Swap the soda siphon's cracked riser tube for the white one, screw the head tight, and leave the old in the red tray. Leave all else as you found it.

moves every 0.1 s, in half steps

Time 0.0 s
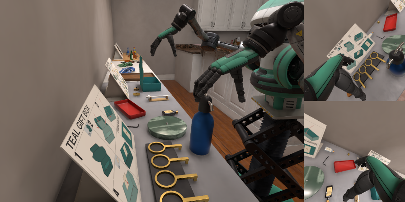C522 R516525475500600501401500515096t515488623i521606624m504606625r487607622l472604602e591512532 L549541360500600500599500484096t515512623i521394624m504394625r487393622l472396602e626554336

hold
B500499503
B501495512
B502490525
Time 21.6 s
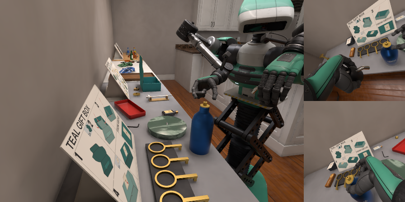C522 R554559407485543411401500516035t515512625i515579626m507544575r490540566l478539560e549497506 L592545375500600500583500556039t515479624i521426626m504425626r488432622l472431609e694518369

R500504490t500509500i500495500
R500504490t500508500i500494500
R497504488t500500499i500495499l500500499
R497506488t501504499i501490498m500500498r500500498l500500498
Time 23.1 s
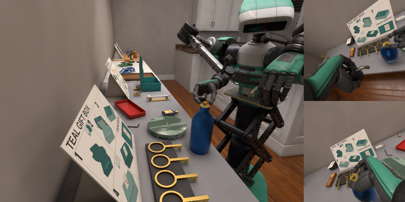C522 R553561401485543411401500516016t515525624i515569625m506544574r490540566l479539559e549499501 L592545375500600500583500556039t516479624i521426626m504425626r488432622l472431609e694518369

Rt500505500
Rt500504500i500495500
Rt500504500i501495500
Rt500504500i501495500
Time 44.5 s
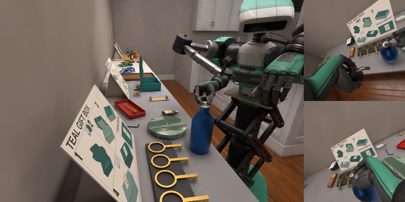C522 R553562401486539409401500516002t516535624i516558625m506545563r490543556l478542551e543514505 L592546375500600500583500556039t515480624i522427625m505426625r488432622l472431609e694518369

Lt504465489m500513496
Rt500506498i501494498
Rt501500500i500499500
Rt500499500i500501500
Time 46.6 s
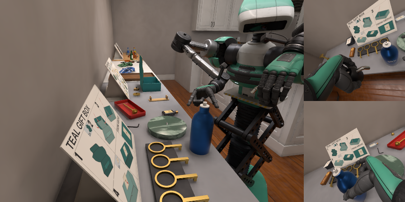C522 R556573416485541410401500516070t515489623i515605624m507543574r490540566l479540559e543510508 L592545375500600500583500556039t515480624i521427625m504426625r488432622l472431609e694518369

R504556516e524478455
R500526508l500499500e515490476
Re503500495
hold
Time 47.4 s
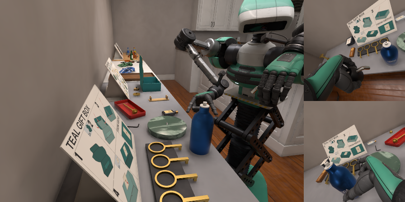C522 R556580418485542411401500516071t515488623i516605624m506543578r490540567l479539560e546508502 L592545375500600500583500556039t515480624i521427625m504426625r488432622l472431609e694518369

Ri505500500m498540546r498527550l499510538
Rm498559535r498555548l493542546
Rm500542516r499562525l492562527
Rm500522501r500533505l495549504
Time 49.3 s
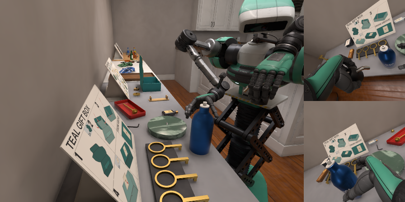C522 R556582413485542411401499516096t515488623i521605624m504607625r488607621l472605602e546510499 L585546380500600500583500556039t515480624i521427625m504426625r488432622l472431609e686510368

R488526445 L410504562
R491524449 L413504563e400438513
R495520456 L415502563e397452518
R496514468 L415504563
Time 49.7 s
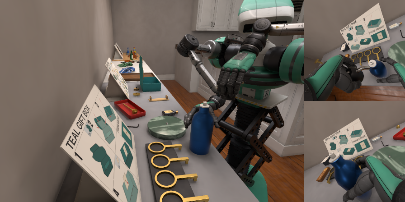C522 R554588402485542411401500516096t515488623i521605624m504607625r488607621l472605602e549516492 L566547393501600500583499556039t516480624i521427625m504426625r488432622l472431609e664495371

R497510478t500508502i500493502m500497500r500496500l500498501 L418508558
R498504490t500513502i500486502m500491500r500490500l500494503 L442518541
Rt500515501i500484501m500488500r500487500l501492504 L472522521
R502498500t500511500i500489500m500488500r500487500 L491514506
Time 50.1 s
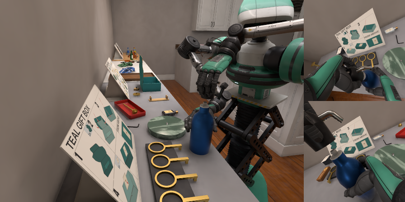C522 R553589399485542411401500516083t515498625i521594625m504598625r488597621l472599605e550517490 L553551402501600500583499556039t516480624i521427625m504426625r488432622l472431609e649491376

Rt500497500i500503500m500488500r500494500l500495502 L500506500
Rt501509501i500496501m500499500r500499501l500494503 L502512500
Rt501530500i500486501m500498500r500497501 L500522502
Rt503548495i500477499m500493500r500495500 L500524502
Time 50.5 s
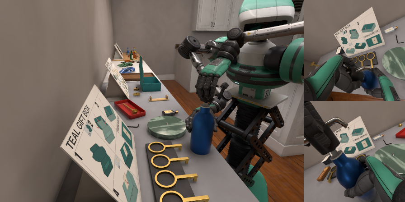C522 R553589399485542411401500516079t515499624i521592626m504595625r488593622l472592608e550518490 L553554402500600500583500556039t516480624i521427625m504426625r488432622l472431609e648492376

Rt503549493i500475499m500489500 L500522500
Ri499474498m500487499r500494500 L500512500
Rr500493500
Rt502547492
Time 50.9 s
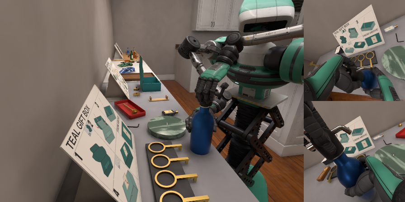C522 R553589399485542411401500516077t516501625i521592625m503595625r487593621l472591609e550517490 L553557402500600500583500556039t516480624i521427625m504426625r488432622l472431609e648492375

Rm501487499
hold
L498498499
L495498495
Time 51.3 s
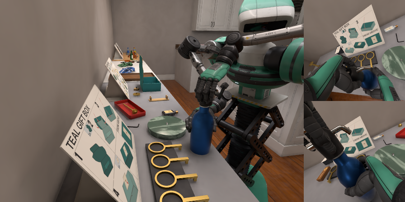C522 R553589399485542411401500516077t516502624i520592625m504595625r487593621l472591609e550517490 L552557402500600500583500556039t516480624i521427625m504426625r488432622l472431609e648492375

hold
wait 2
Rt500546492i500473499r501492501
L496500501
L496502499
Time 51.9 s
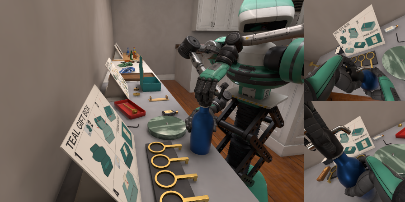C522 R553589399485542411401500516077t515501624i521592625m504595625r488593621l472591609e550517490 L552557401500600500583500556039t516480624i521427625m504426625r488432622l472431609e647493375

L498506500
L500508500
L500508502
Rr501493500 L500510500
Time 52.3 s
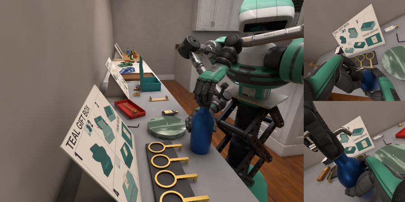C522 R553589399485542411401500516077t515501624i521592625m504595625r488594622l472591609e550517490 L551558401500600500583500556039t515480624i521427625m504426625r488432622l472431609e647493375

L500514500
L500518500
R498500500 L498500500t504464488i499521494
L500498500
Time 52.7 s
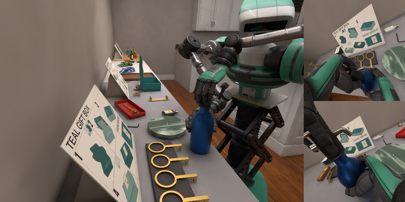C522 R553589399485542411401500516077t515501624i521592625m504595625r488594621l472591609e550518490 L551558401501600500583500556039t515480624i521427625m504426625r488432622l472431609e646493376

hold
hold
hold
hold
L500498500
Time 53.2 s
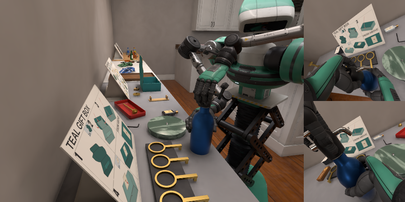C522 R553589399485542411401500516077t515501624i521592625m504595625r488594621l472591609e550518490 L551558401500600500583500556038t516480624i522427625m504426625r488432622l472431609e647493376

L500496502t504463487i498522493m501514495
L502496501500502502500
L504496499i499522494m500514496
hold
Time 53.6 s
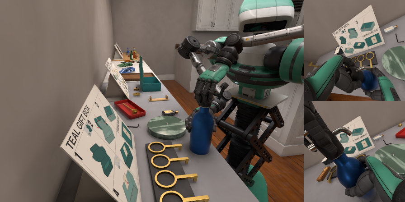C522 R553589399485542411401500516077t515501624i521592625m504595625r488594621l472591609e550518490 L552558401500600500583500555039t516480624i521427625m504426625r488432622l472431609e648493375

L502498500
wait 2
Lt502465488i499522494
L500502502
L500506502
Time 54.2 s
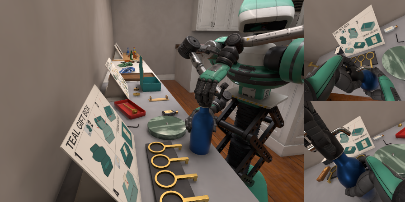C522 R553589399485542411401500516077t515501624i521592625m504595625r488594621l472591609e550518490 L552558401500600500583500555038t516480624i521427625m504426625r488432622l472431609e648493375

L500510500
L500510500
L500508502
L500510502t503466489i499521494m501514496
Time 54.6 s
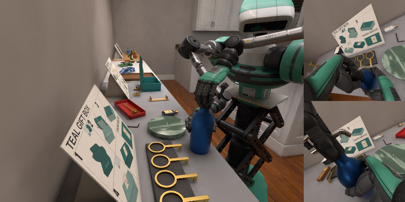C522 R553589399485542411401500516077t515501624i521592625m504595625r488594621l472591609e550518490 L552560401499600500583500555038t515480624i521427625m504425626r488432622l472431609e648493375

Rt502546493 L500514500
L500516500
L498508500
hold
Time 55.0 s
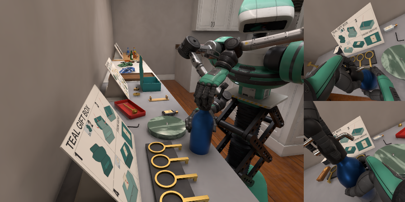C522 R553589399485542411401500516077t515501624i521592625m504595625r488594621l472591609e550518490 L552561401500600500583500555039t516480624i521427625m504426626r488432622l472431609e647494375

hold
L500504500500530500500
L502504500500560500500
L504504499500574500500e541534473
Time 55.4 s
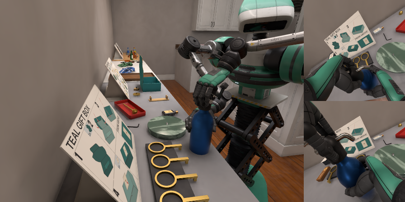C522 R553589399485542411401500516077t515501624i521592625m504595625r488594621l472591609e550518490 L552561401500600500595500530038t517480624i521427625m504426626r488432622l472431609e651496373

L502506500500576500500
L500506500500576500500e521542478
L502506500500570500500
L500506500500546502500t500466489m501513496
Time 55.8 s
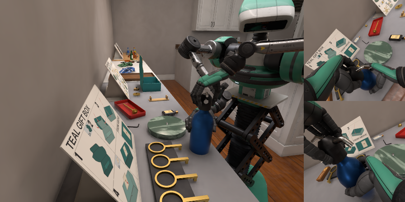C522 R553589399485542411401500516077t515502624i521592625m504595625r488594621l472591609e550517490 L552561401500600500598500479038t517480624i521427625m504426625r488432622l472431609e655503368

Le500502500
L500504500
hold
L498500500500500500500
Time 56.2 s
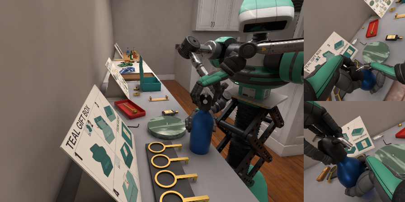C522 R553589399485542411401500516077t515502624i521592625m504595625r488594621l472591609e550518490 L552561401500600500597500476038t517480624i521427625m504426625r488432622l472431609e656503368

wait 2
L500500500
L500498500500500500500
Lt499466489
hold
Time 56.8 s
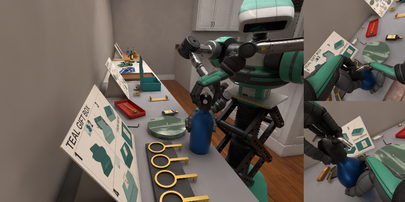C522 R553589399485542411401500516077t515502624i521592625m504595625r488594621l472591609e550518490 L552561401500600500597500476038t516480624i521427625m504426625r488432622l472431609e655503369

hold
Lt499468490i499520495m501512496
L500502500t499484497i500510498m501506498
L500506500t501500500i501500500m500501500
L500506500500502500500t500501500i500499500m500499500r500499500l500499500
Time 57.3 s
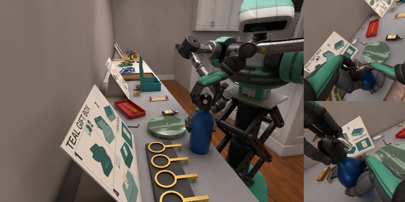C522 R553589399485542411401500516077t515502624i521592625m504595625r488594621l472591609e550518490 L552561401500600500597500476041t517482625i522426625m504425626r488432622l472431609e656503368

L500506500t500501500i500498500m500498500r500498500l500498500
Rt503546493i498472499 Lt500501500i499498500m500497500r500497500l500497500
Lt500502500i500497500m500497500r500496500l500496500
Lt499509499i500492500m500492500r500487500l500487500
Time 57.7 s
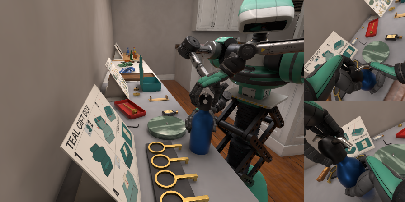C522 R553589399485542411401499516077t515502624i521592625m504595625r488594621l472591609e550518490 L552562401500600500597500476047t517485625i521423625m504422626r488428622l472426609e655503368

Lt499513499i500487500m500488500r500483500l500482500
Lt499515500i500483500m500484500r500481500l501484499
Lt499515500i500483500m500483500r500483499l501488497
Li500490500m500490500r500488500l500491496
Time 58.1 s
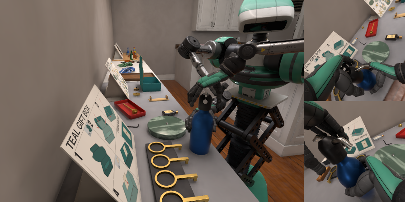C522 R553589399485542411401499516077t515502624i521592625m504595625r488594621l472591609e550518490 L552562401500600500597500476087t515503624i521401626m504402626r487404622l473406607e655503368

Li500497500
Lt500501500r500498500
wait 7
L500472500
L500430500
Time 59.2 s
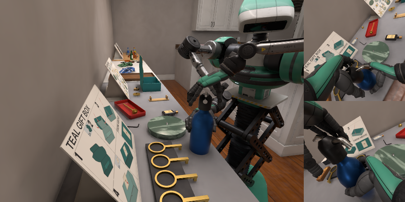C522 R553589399485542411401499516077t515502624i521592625m504595625r488594621l472591609e550518490 L552560401500600500597500476090t515506624i521401626m504400626r487400622l472403606e656503369

L494412500500482500500
L481420499500452500500
L468446498500430500500
L465476499500420500500e456448540
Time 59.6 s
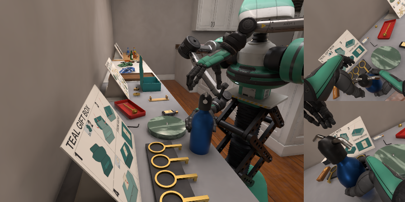C522 R553589399485542411401499516077t515502624i521592625m504595625r488594621l472591609e550518490 L548544401500600500600500506090t515506624i521401626m504400626r487400622l472403606e654492374

L465496499500420500500e444474533
L466500496499424502500e438494526
L470504497499432502500e433526511
L477514500498450500500e434568490
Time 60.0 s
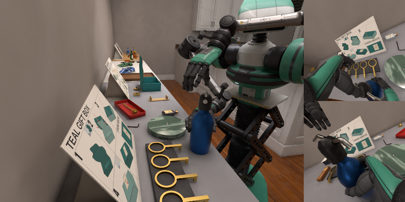C522 R553589399485542411401499516077t515501624i521592625m504595625r488594621l472591609e550518490 L541544400500600500581500558090t515506624i521401626m504400626r487400622l472403606e641491379

L484528500500466500500e440612474
L493528496500476500500e455610476
L499516494e479570489
hold
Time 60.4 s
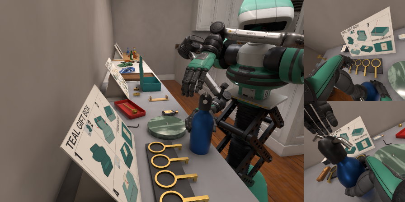C522 R553589399485542411401499516077t515501624i521592625m504595625r488594621l472591609e550518490 L539548400500600500570500572090t515506624i521401626m504400626r487400622l472403606e631510375

L502500500500500500500
hold
L500502500
hold
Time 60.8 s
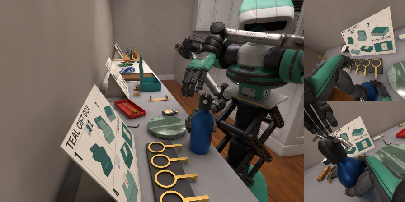C522 R553589399485542411401499516077t515501624i520592625m504595625r488594621l472591609e550518490 L539548400500600500570500572090t515506624i521401626m504400626r487400622l472403606e632511375

L500502500
L500504500
hold
Rt501546492m501487499
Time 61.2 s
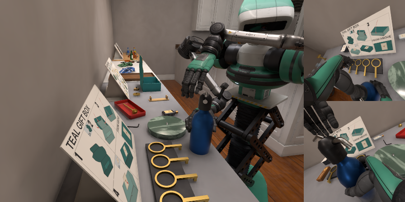C522 R553589399485542411401499516077t515501624i520592625m504595625r488594621l472591609e550518490 L539549400500600500570500572090t515506624i521401626m504400626r487400622l472403606e631511375

hold
hold
Re500502500 L550554510500478500500t500496501i500502500m500502500r500503500l500504502e523474494
L593600518500460500500t500490501i500508500m500508500r500509500l500509503e538454495
L575574510500470500500t500488500i500511500m500511500r500512500l500511503e527462499
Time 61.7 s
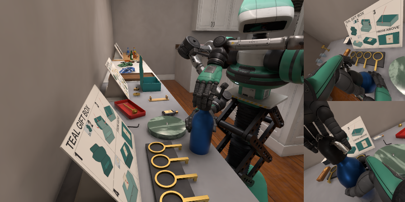C522 R553589399485542411401499516077t515501624i521592625m504595625r488594621l472591609e550518490 L551562402499600500556500583078t517499625i521407626m504405626r487407622l472410609e636506374

L529526501500488498500t498491499i500510499m500511499r500512500l500511501
L504508499t498491500i500510500m500498500r500512500l500512500
L500508500t498489500i499512500r500512500l500511500
Rt504546493 Lt498489500i499513500r500512500l500505500
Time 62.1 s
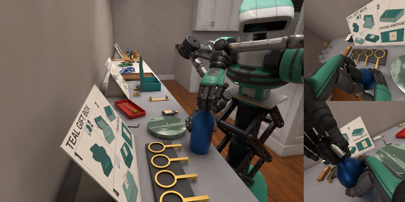C522 R553589399485542411401499516077t514501624i521592625m504594625r488594621l472591609e550518490 L552563402500600499553501585062t517489625i522420626m503404625r487423622l472425609e636504375

Lt498490500i499504500r500510500l500505500
L502504500502504500500t498490500i499498500m501500500r500505500
L502504500502518500500t498490500r500503500e519488495
L504504499500532500500t498495499i499505500m501502500r500488500l500488500
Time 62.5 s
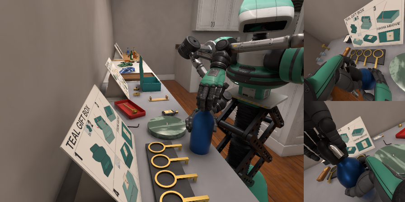C522 R553589399485542411401499516077t515501624i521592625m504594625r488594621l472591609e550518490 L552563402500600499560501580055t518480625i522418626m503402625r487429622l472428609e638503374

L506502499500540500500t499481495i499515498m501508500
L505502497502542500500t501466488i499523496m501513500
L503502495502540500500t501463485i499524495m501513500e536496489
L503502495500540500500t502461483i498526494m501512499r500501500
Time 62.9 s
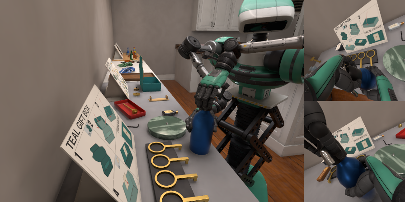C522 R554589399485542411401499516077t515501624i521592625m505594625r488594621l472591609e550518490 L553563402500600500581500559043t518476624i523423624m504414625r487418622l472416609e645502372

L503502495500542500500t502460483i498527494r500505500l500505500
L500502494498542500500m501504500
L500502492498540500500m501501501e530494495
R499500502 L502502491498540500500e528496495
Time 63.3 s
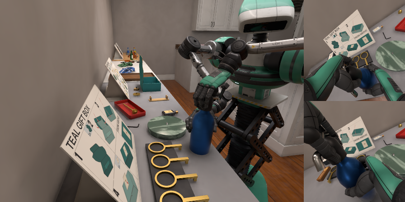C522 R553589398485542411401499516077t515501624i521592625m505594625r488594621l472591609e550518490 L553563401501600500594499533040t517476624i523424624m504417625r487423622l472421609e651502370

L500504492499540502500e527508491
L500504492500540502500
L500504490500542500500t504460482m501502500e521502495
L500504490499542502500
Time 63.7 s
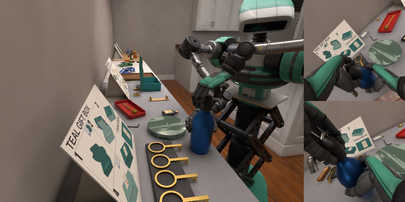C522 R553589398485542411401499516077t515501624i521592625m504594625r488594621l472591609e550518490 L554563401501600500600499503040t518476624i523424624m504416625r487423622l472421609e656502369

L498504490499540502500
L498504490498540500500e505512495
L498504490499540502500e501506498
L498506490500540502500e499512496
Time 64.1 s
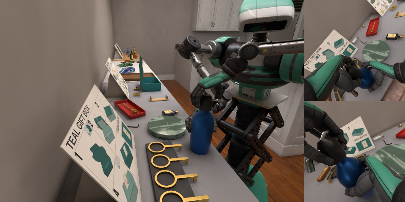C522 R553589398485542411401499516077t515501624i521592625m504594625r488594621l472591609e550518490 L553563400501600500597499474040t518476624i523424624m504416625r487423622l472421609e657504368

L498506490500542502500e495512497
L498506490500542502500e489510499
L496506491499540502500e486504501
L496506491498540500500e484510500
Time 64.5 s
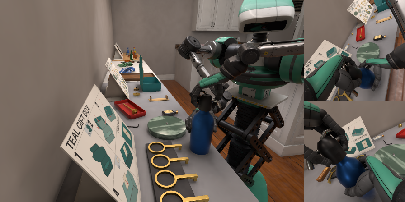C522 R553589398485542411401499516077t516501624i521592625m504594625r488593621l472591609e550518490 L553563400500600500585499447040t518475624i524424624m504416625r487423622l472421609e655505368

L496506491500542500500e478510501
L496506491500542502500e478510501
L494506491500540502500e472512503
L494506491500540502500e468520502
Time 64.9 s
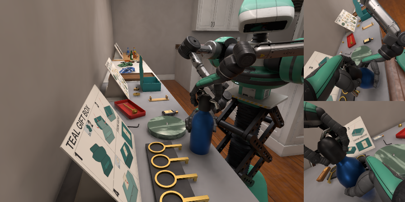C522 R553589398485542411401499517077t516501624i521592625m504594625r488593621l472591609e550518490 L553563399501600500566500425040t518475624i524424624m504416625r487423622l472421609e650506369

L494506491500540502500
L494508493498540500500
L494508493498542500500
L494508493500542502500
